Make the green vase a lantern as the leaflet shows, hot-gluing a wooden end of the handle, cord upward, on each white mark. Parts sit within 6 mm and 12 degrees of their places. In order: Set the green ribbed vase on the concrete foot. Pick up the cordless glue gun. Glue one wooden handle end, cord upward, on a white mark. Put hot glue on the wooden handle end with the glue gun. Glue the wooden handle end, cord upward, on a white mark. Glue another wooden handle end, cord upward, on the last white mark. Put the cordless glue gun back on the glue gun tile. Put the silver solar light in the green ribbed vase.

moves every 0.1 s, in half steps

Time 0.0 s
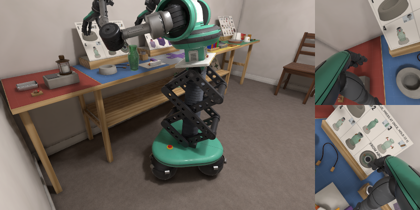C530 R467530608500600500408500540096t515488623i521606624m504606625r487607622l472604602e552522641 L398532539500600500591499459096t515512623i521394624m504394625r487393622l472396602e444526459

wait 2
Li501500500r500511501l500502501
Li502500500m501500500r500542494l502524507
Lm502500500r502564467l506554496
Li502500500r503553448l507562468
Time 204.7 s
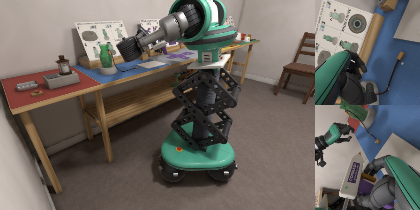C530 R503565609530505405414544475049t514515625i524579626m507579626r490541562l479539556e581555617 L448573562458591501532515406015t518474607i517432608m506457574r490460566l479461559e463539454

L511536546505480469500e505518556
L511536546505478469500
L511536546505478469500
L513536545505480469500
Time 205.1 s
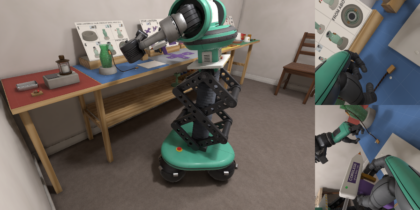C530 R503565609530505405414544475049t514515625i524579626m507579626r490541562l479539556e581555617 L451581571481598498549508413015t518474607i517432608m506457574r490460566l479461559e465543466

L511534544506482470500
L508526535505484477500
L506520525504488481500
L505510513
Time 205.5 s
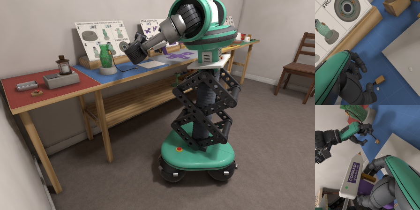C530 R503565609530505405414544475049t514515625i524579626m507579626r490541562l479539556e581555617 L454587579499600500559500419015t518474607i517432608m506457574r490460566l479461559e468547474

hold
L500498500
hold
L500502500
L501522501500498500500
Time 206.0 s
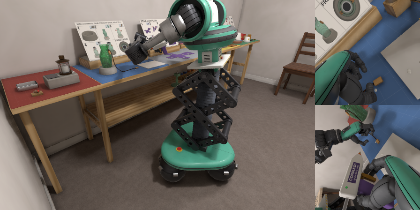C530 R503565609530505405414544475049t514515625i524579626m507579626r490541562l479539556e581555617 L454588580500600500560500420015t518474607i517432608m506457574r490460566l479461559e468547474

L501542501
L501550501
L500546503
L501538501e506508500
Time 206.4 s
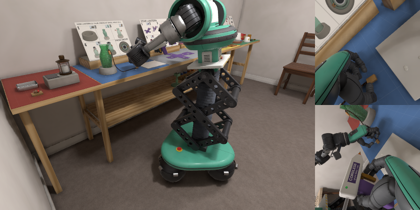C530 R503565609530505405414544475049t514515625i524579626m507579626r490541562l479539556e581555617 L454597580500600500560500420015t518474607i517432608m506457574r490460566l479461559e470550475

L500528500e503504500
L499514499
L501504499
hold
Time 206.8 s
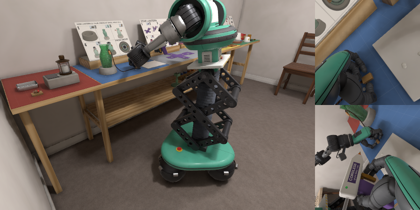C530 R503565609530505405414544475049t514515625i524579626m507579626r490541562l479539556e581555617 L454601580500600500560500420015t518474607i517432608m506457574r490460566l479461559e471551475

hold
Lt500497500i500503500
Lt500495499i500505500
hold
Li501505500
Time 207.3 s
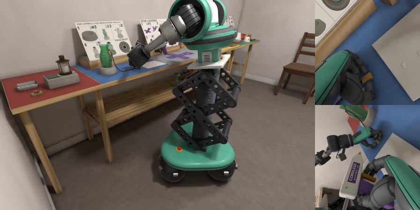C530 R503565609530505405414544475049t514515625i524579626m507579626r490541562l479539556e581555617 L454601580500600500560500420009t518470606i518436608m506457574r490460566l479461559e471551475

Lt500498500i501505500
Li501505500
Lt500498500i500505500
Lt500499500i499500500
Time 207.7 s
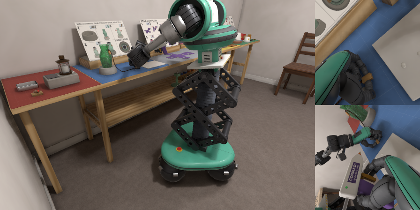C530 R503565609530505405414544475049t514515625i524579626m507579626r490541562l479539556e581555617 L454601580500600500560500420005t518468606i519441608m506457574r490460566l479461559e471551475

Lt500499499i500502499m500500499
Lt501497498i501503498m500500497r500500497l500500498
Li501504498l501500497
Lt500496499i501505498m500500497r500500497
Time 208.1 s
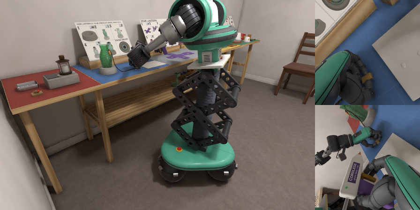C530 R503565609530505405414544475049t514515625i524579626m507579626r490541562l479539556e581555617 L454601580500600500560500420004t518467606i519441608m506457572r490460564l479461558e471551475

Lm500500497r500500497l501499497
Lm500500497r500500497
Lm500500497l500500498
Lm500500497r500500497l500500498
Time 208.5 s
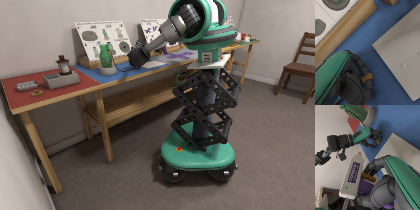C530 R503565609530505405414544475049t514515625i524579626m507579626r490541562l479539556e581555617 L454601580500600500560500420003t518467606i519441608m506457568r490460560l479460555e471551475

L500496500
L501490501m500500497r500499497l500499498
L504490504
L509494505
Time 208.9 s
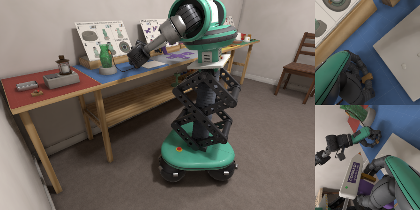C530 R503565609530505405414544475049t514515625i524579626m507579626r490541562l479539556e581555617 L454600580500600500560500420003t517467606i519441608m506457565r490459558l479460552e471551475

Lm500499498r499499499l500499499
L506498503
hold
Lm500499499r500499499l500499499
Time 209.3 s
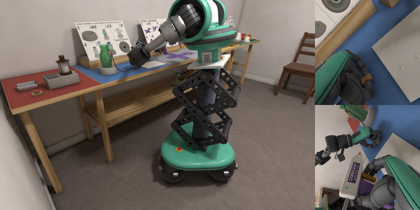C530 R503565609530505405414544475049t514515625i524579626m507579626r490541562l479539556e581555617 L455600581500600500560500420004t517467607i519441608m506456563r490458557l478459552e471551475

hold
hold
hold
hold
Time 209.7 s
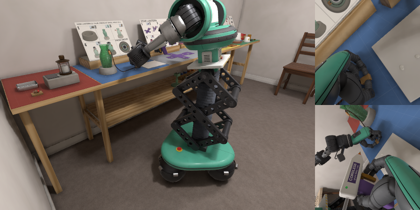C530 R503565609530505405414544475049t514515625i524579626m507579626r490541562l479539556e581555617 L455600581500600500560500420004t517467607i519441608m506455562r490458556l478458551e471551475

L499502499t501494497i501507497m500500501l500500501
L497506497t502488493i502513492m500501502r500500501l501501501
L497506497t503481488i504519487
Lt503480487i505520486
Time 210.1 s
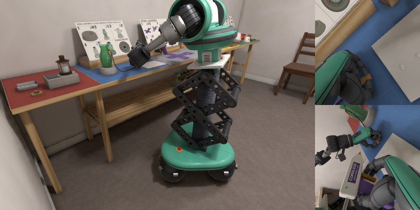C530 R503565609530505405414544475049t514515625i524579626m507579626r490541562l479539556e581555617 L455601581500600500560500420004t518467606i518441608m506456564r490458557l478459552e471551475

Lt503479487i505521486m500499499r500499499
Ll500499499
hold
Lt502478486
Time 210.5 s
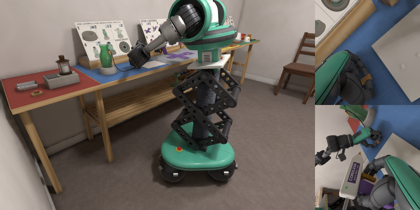C530 R503565609530505405414544475049t514515625i524579626m507579626r490541562l479539556e581555617 L455601581500600500560500420004t518467607i518442608m506455563r490457556l478458551e471551475

hold
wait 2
L501498501
L504498504
L507498504
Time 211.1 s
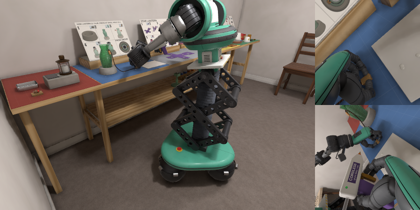C530 R503565609530505405414544475049t514515625i524579626m507579626r490541562l479539556e581555617 L455601581500600500560500420004t518467607i518442608m506455563r490457556l478458551e471551475

L507500504
hold
hold
hold
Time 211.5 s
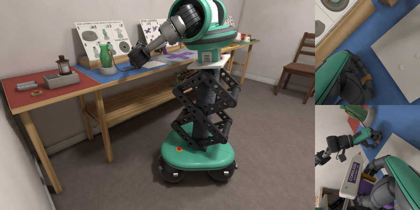C530 R503565608531505405414545475049t514515625i524579626m507579626r490541562l479539556e581555617 L455601581500600500561500420004t518467607i518442608m506455563r490457556l478458551e471551476

L509498505
L510498507
L510498507
hold
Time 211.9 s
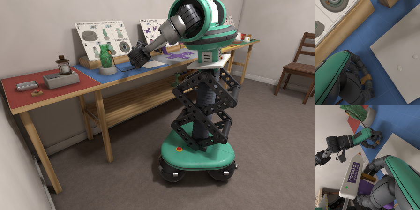C530 R503565609530505405414544475049t514515625i524579626m507579626r490541562l479539556e581555617 L456601582500600500561500420004t518467607i518442608m506455563r490457556l478458551e471551476

hold
hold
hold
hold
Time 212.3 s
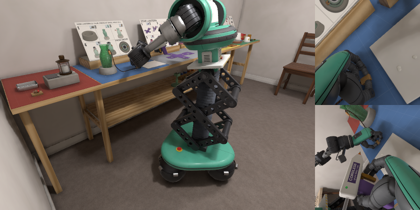C530 R503565608530505405414545475049t514515625i524579626m507579626r490541562l479539556e581555617 L456601582500600500561500420004t517467607i518442609m506455563r490457556l478458551e472551476

hold
hold
hold
hold
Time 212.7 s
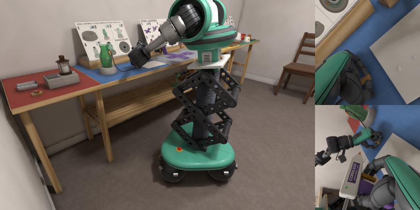C530 R503565609530505405414544475049t514515625i524579626m507579626r490541562l479539556e581555617 L456601582500600500560500420004t517467607i518442609m506455563r490457556l478458551e472551476

hold
hold
hold
hold
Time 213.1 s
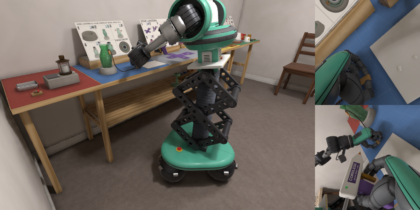C530 R503565608530505405414545475049t514515625i524579626m507579626r490541562l479539556e581555617 L456601582500600500561500420004t517467607i518442609m506455563r490457556l478458551e472551476

hold
hold
hold
hold
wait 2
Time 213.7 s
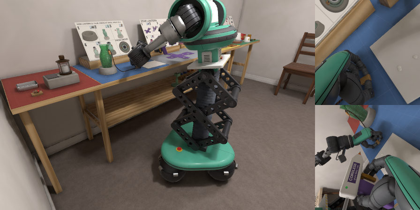C530 R503565608530505405414545475049t514515625i524579626m507579626r490541562l479539556e581555617 L456601582500600500561500420004t517467607i518442609m506455563r490457556l478458551e472551476

hold
hold
hold
hold
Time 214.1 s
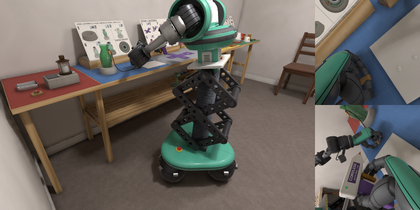C530 R503565608530505405414545475049t514515625i524579626m507579626r490541562l479539556e581555617 L456601582500600500561500420004t517467607i518442609m506455563r490457556l478458551e472551476

hold
hold
hold
hold
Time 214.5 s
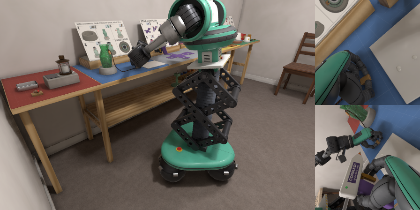C530 R503565609530505405414544475049t514515625i524579626m507579626r490541562l479539556e581555617 L456601582500600500560500420004t517467607i518442609m506455563r490457556l478458551e472551476

hold
hold
hold
hold
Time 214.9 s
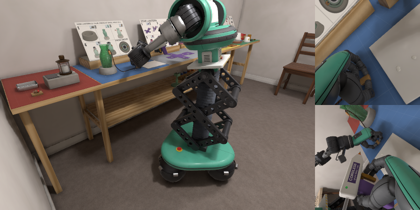C530 R503565609530505405414544475049t514515625i524579626m507579626r490541562l479539556e581555617 L456601582500600500560500420004t517467607i518442609m506455563r490457556l478458551e472551476

hold
hold
hold
hold
hold
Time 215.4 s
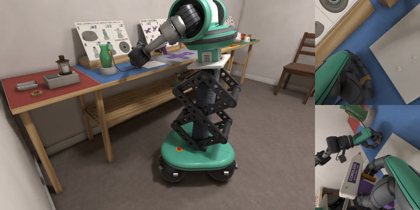C530 R503565609530505405414545475049t514515625i524579626m507579626r490541562l479539556e581555617 L456601582500600500560500420004t517467607i518442609m506455563r490457556l478458551e472551476

hold
hold
hold
hold
